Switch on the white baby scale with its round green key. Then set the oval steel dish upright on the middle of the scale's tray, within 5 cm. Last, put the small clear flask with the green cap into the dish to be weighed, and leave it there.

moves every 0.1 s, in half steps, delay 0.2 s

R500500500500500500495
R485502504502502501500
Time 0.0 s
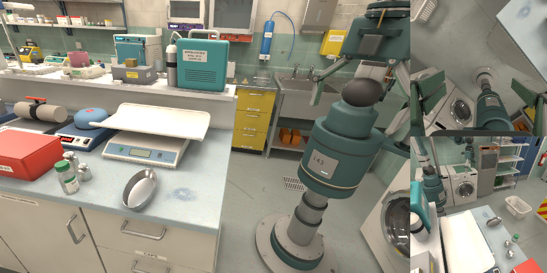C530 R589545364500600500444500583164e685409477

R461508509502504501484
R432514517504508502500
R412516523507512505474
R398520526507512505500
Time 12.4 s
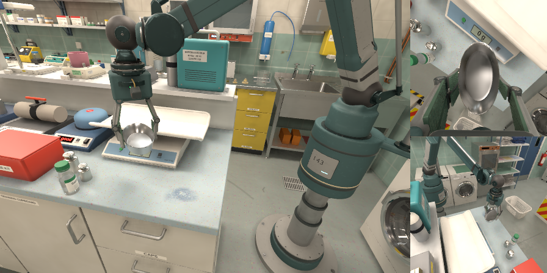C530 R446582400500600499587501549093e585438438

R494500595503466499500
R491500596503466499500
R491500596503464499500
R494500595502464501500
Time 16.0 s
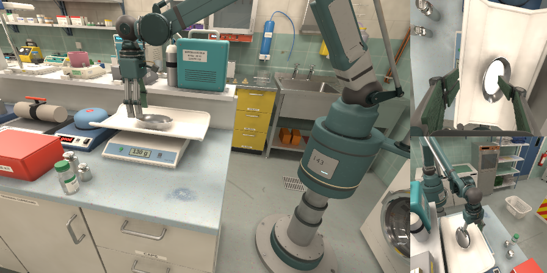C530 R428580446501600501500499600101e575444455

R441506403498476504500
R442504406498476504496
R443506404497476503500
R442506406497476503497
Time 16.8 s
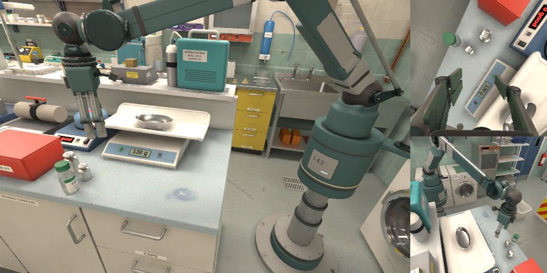C530 R403582404501600501464499593086e555469436

R443510404498476504500
R447514410498478506500
R458522430498484506500
R473522456497490503500
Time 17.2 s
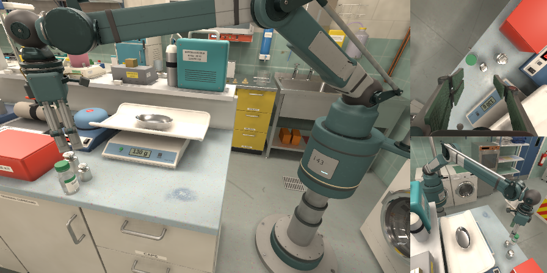C530 R391583383502600501448500586082e544490426

R486516477497494503500
hold
R500500500
hold
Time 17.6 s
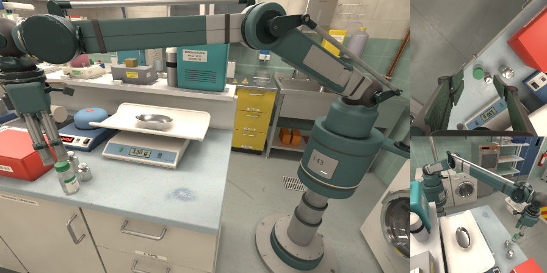C530 R388586377501600501444500583082e541498423

R500500500499500502500
hold
R500510500
R500530500
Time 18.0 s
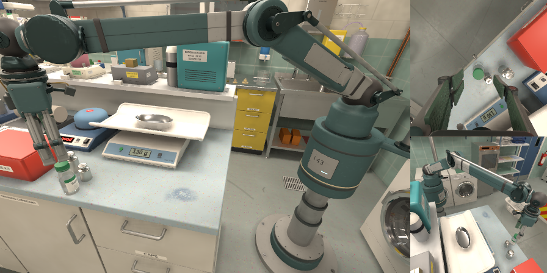C530 R387587377500600500444500583082e542496423

R500552500
R500574500
R500584500
R500580500
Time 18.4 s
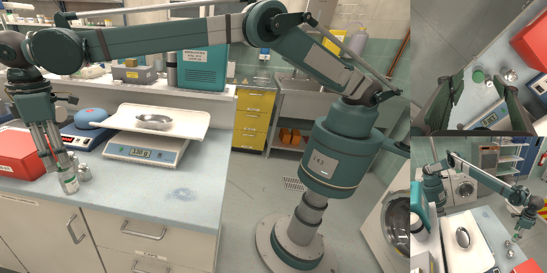C530 R387598377500600500444500583082e541499423

R500566500
R500546500
R500526500
R500510500
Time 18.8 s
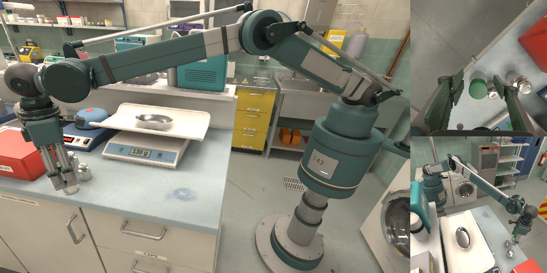C530 R387613377500600500444500583082e539504422

hold
R500498500500500500463
hold
hold
hold
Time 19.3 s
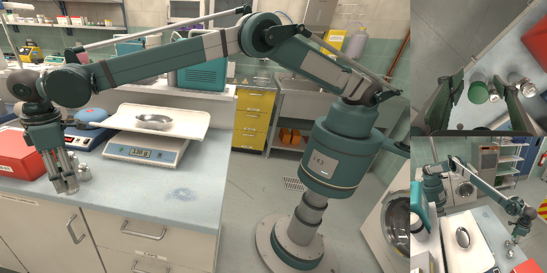C530 R387614377500600500444500583082e539505422

hold
hold
hold
hold
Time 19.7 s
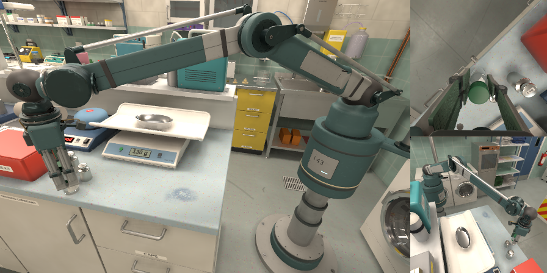C530 R387614377500600500444500583047e539505422

R500476500
R500450500
R502422501
R500408500
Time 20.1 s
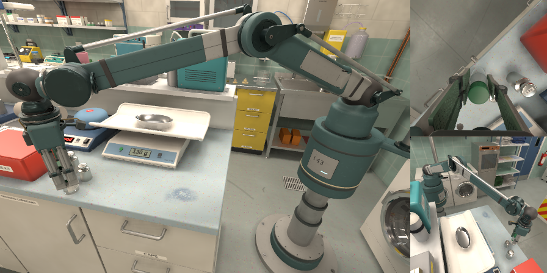C530 R387610377500600500444500583047e539503422

R502408501
R500424500
R498458499
R500486500
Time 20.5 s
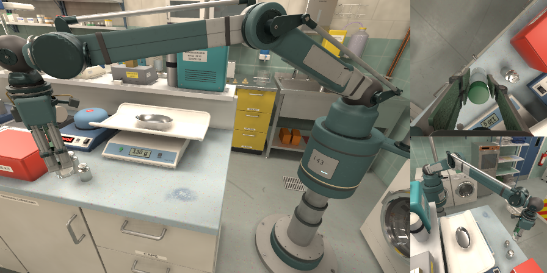C530 R388591377500600500444500583047e542497423

hold
hold
R504470506
R512440518
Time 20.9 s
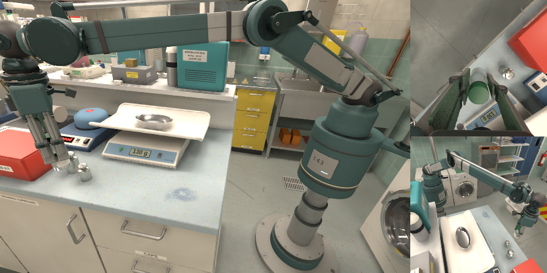C530 R387588377500600500444500583047e542497423

R528430542
R540444565
R550462582
R554478588
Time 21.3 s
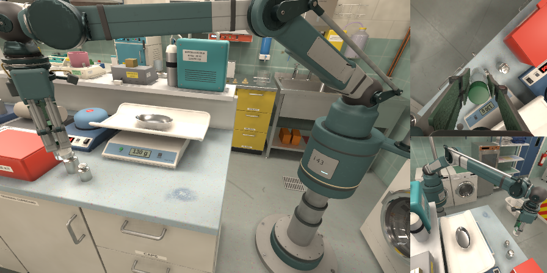C530 R391576384500600500444500583047e549481428

R554492593
R555496591
R552500592
R554498593
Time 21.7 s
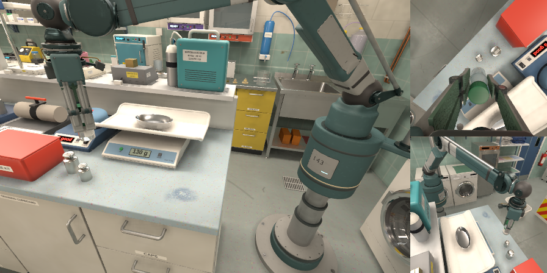C530 R404572404498600499444500583047e560461439

R554498593
R555500591
R554500593
R554498593
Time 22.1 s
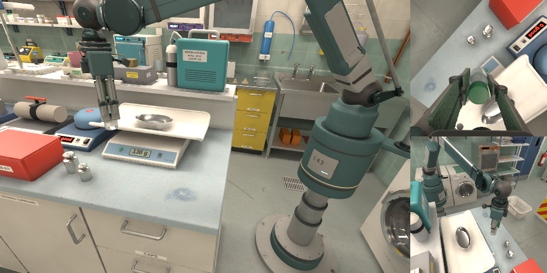C530 R416572424498600499444500583047e571449448

R554498593
R554500593
R554500593
R553506590
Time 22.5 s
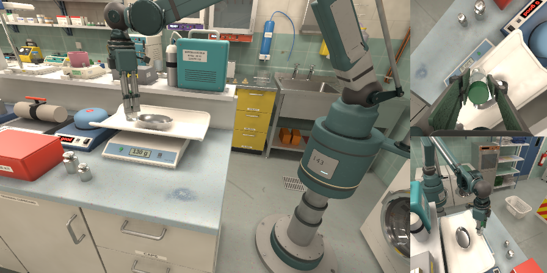C530 R428572445498600499444500583047e580440457

R546528581
R533556564
R518568538
R505564513
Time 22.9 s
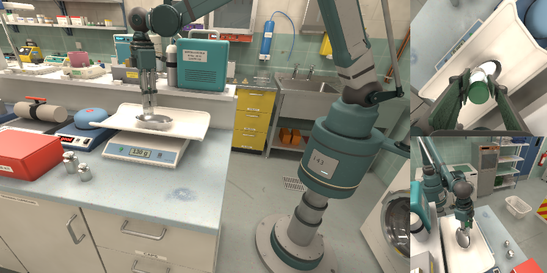C530 R439577464498600499444500583047e585436463

R498550499
R498530499
R500512500
hold
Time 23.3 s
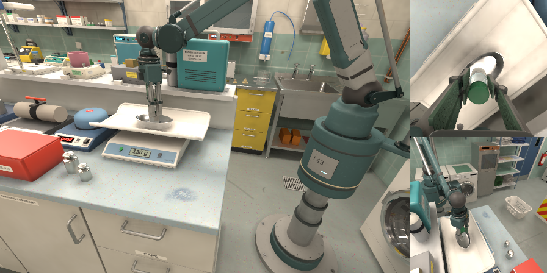C530 R441589467499600500444500583047e581439464

hold
R500502500500500500533
hold
hold
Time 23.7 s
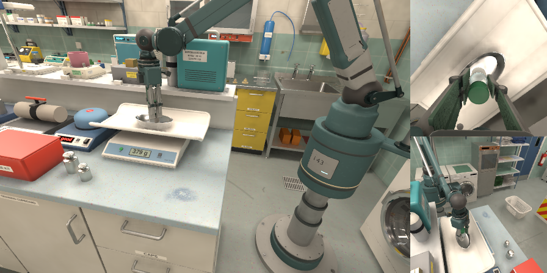C530 R441590467500600500444500583047e581439464

hold
hold
hold
R500496500500500500506
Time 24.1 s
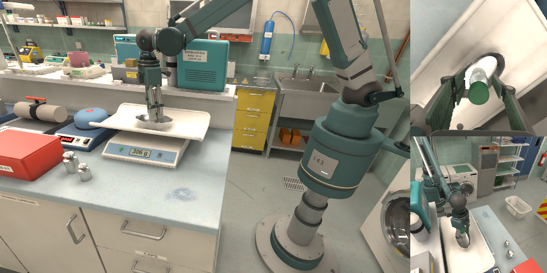C530 R441590467500600500444500583080e581439464

R500478500
R500454500500500500512
R500426500
R500408500500500500512
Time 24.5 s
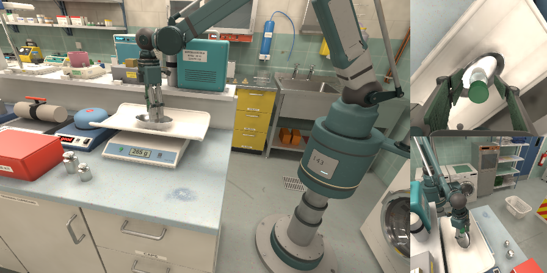C530 R441587467500600500444500583090e583438464

R500402500
R500404500500500500505
R500424500
R500448500
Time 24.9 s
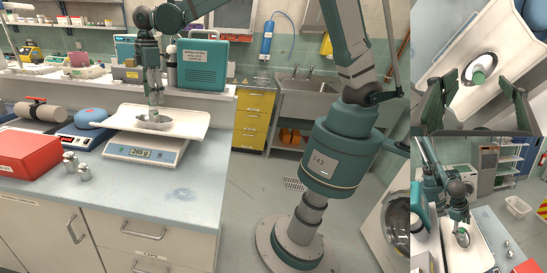C530 R441566467500600500444500583113e591432463

R499476502
R500494500
hold
R500500500
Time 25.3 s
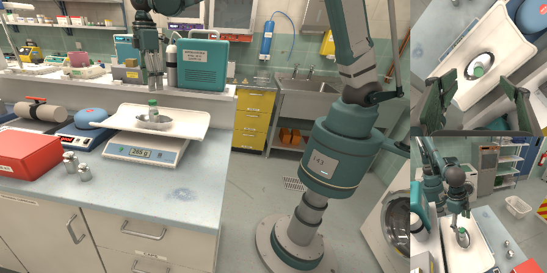C530 R441556467500600500444500583114e593431463

hold
hold
hold
hold
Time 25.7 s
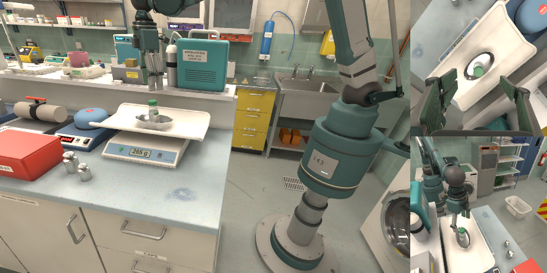C530 R441556467500600500444500583114e593431463

hold
hold
hold
hold
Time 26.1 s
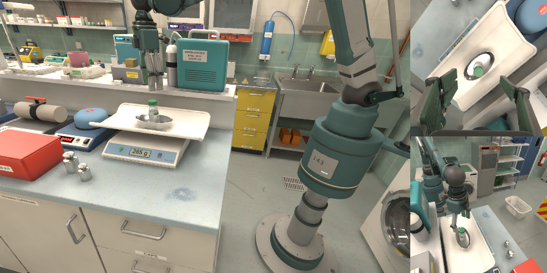C530 R441556467500600500444500583114e593431463

hold
hold
hold
hold
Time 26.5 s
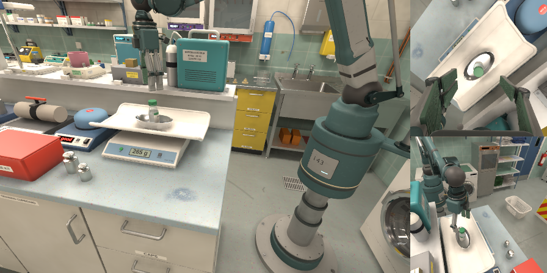C530 R441556467500600500444500583114e593431463

done
